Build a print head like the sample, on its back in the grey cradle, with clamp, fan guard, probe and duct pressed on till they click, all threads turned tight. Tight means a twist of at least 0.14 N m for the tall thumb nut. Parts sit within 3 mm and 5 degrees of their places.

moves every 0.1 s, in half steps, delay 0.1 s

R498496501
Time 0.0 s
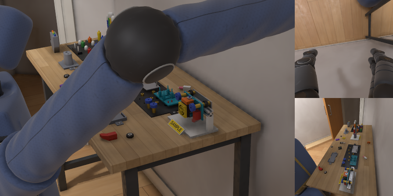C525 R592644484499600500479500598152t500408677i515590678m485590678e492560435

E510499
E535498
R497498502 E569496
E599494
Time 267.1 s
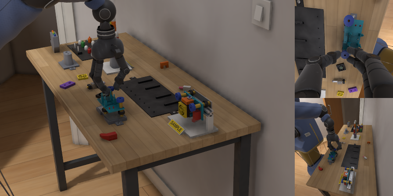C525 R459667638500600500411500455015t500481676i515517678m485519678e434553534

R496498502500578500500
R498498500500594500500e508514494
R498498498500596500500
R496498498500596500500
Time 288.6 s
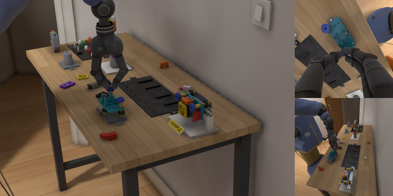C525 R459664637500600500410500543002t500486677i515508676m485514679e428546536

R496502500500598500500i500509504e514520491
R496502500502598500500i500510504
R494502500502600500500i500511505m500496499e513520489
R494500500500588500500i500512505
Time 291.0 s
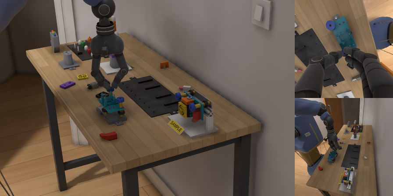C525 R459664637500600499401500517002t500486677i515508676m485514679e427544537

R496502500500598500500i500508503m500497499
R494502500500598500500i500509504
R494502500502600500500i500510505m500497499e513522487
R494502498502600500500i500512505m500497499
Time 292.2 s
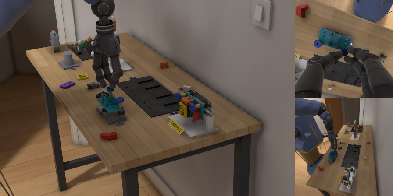C525 R459662637500600500430500571005t500486676i515516680m485511678e429547535

R498496504500404498500e490486506
R500498504500402498500
R498498504500402500500e492488508
R498498506500404500500
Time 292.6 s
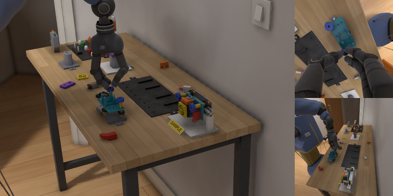C525 R459663637500600500400500506004t500486676i515513678m485512678e427544536

R498496504498406498500e490486508
R496502502500432498500
R496510502500472500500
R500510500500524500500
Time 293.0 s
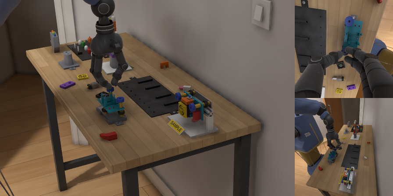C525 R459663638500600500413500450003t500486676i515512677m485512678e425541538

R500506500500568500500e512516493
R500506498500592500500
R498504500500598500500i500503502e517522487
R498504500502600500500e515520487
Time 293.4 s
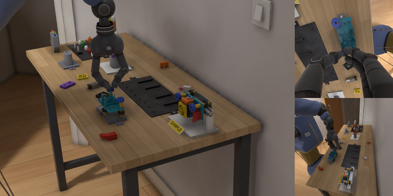C525 R459664637500600499400500508002t500486676i515508676m485514679e427544537

R498502500502600500500i500506503m500498499
R496502500500600500500i500508504e515522487
R496502498500600500500i500509504
R494502500500598500500i500510505e513520489
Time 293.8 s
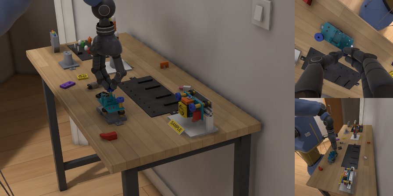C525 R459664637500600500425500566002t500486676i515507676m485514678e429546535

R494502500500598500500i500511505
R494502500500588500500i500512505m500498499e510518492
R494504502500550500500i500513505m500497499
R496504502i500514505
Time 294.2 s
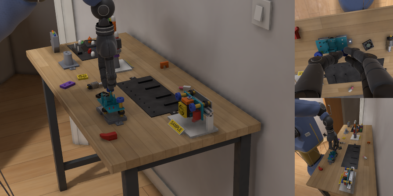C525 R459664637500600500482500598002t500486676i515508676m485514678e431550534

R496504502500504500500i500515505m500496499
Ri500516506
Ri500516506
Ri500516506
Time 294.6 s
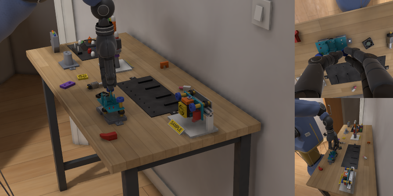C525 R459664637500600500483500599003t500486676i515509677m485514679e431550533

R496502502i500517506m500495498
R496496502i500518506
R496490502500488500500
R498492502498452500500i500514504e494492502
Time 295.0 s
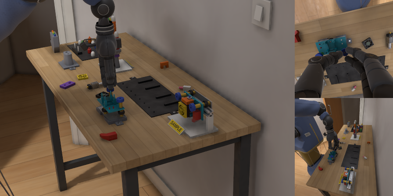C525 R458663637500600500479500598008t500486676i515523682m485510677e430549533

R500496502498420498500i500494498m500501501e492486506
R500498504500406498500i500488496m500503501
R500496504500404500500i500488496e492488504
R500498502498404500500
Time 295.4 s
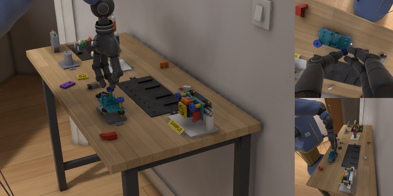C525 R459663637500600500430500571005t500486676i515517680m485512678e429547534

R500496506500404500500e492486508
R500498506500404500500
R498498504500402498500e490488508
R498498504500402498500
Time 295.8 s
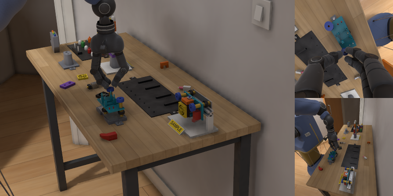C525 R459663638500600500400500497004t500486676i515513678m485513678e426543537

R496496504500406500500e490486508
R498502504500434500500
R498510502500472498500
R498510500500522500500
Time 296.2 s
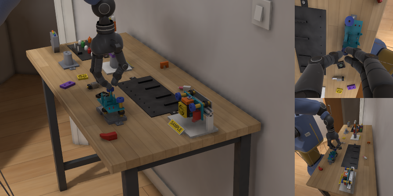C525 R459663638500600500413500451003t500486676i515512677m485512677e425541538

R500506498500568500500
R500506498500594500500i500501501m500501501e517522489
R498506498500600500500
R498506498500598500500e515520489
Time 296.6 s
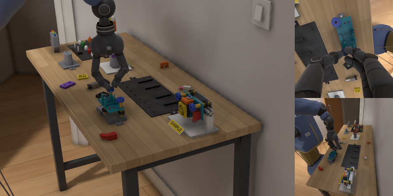C525 R459663638500600500400500499003t500486676i515511677m485512677e427543537

R498506498500598500500i500503502
R498506498500600500500i500504502m500501502e512520491
R496506498498600500500
R496506498498598500500
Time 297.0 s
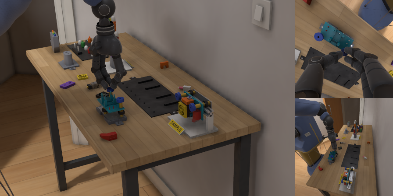C525 R459663637500600500425499566002t500486676i515510677m485512678e429546535

R496506498500598500500i500505502e512520491
R494504498500588500500
R494498500498552500500m500502501
R496492500498506500500i500504502
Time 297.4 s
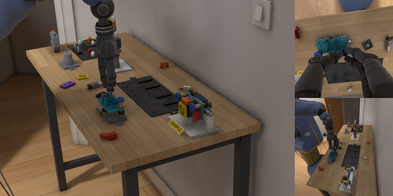C525 R458663637500600501480499598004t500486676i515513678m485513678e430549533

R500492502498454500500i500501501e494492504
R500494502498420500500i500498499m500499500e492488506
R500496504498406500500m500499499
R500498504500404500500e494488506
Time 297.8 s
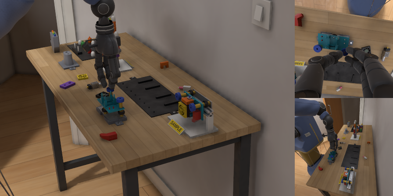C525 R459662637500600499436500577004t500486676i515514679m485513679e429547535

R500498504500404500500
R500496504500402498500e490486506
R500498504500404498500
R498498504500404500500e492488506
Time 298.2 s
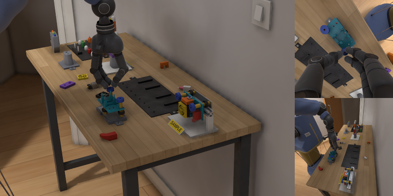C525 R459663637500600500403500524004t500486676i515513678m485512678e427544536

R498498504500404500500
R496498504500406498500e490486508
R496504504500432498500
R498508502
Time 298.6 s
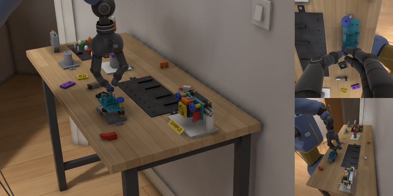C525 R459663638500600500412500453004t500486676i515513678m485512678e425540538

R500510500500524500500
R500508498500568500500e514520493
R500506498500592500500i500501501e514522491
R498504500500598500500
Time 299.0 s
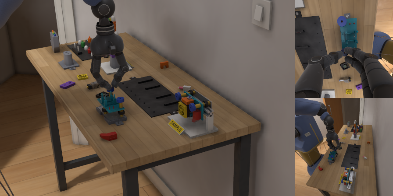C525 R459664638500600499402500480003t500486676i515510676m485514678e426542538

R498504500502600500500i500504503e517524487
R498502500502600500500i500506504m500498500
R496502500500598500500i500508504e513520487
R496504498500600500500i500509504
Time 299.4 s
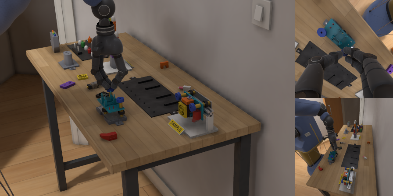C525 R459664637500600500414500551001t500486676i515507676m485513678e428546536

R494502500500600500500i500511504e513520489
R494502500500598500500i500512505m500498499
R494500500500586500500i500513505e510516490
R494494500500550500500i500514506
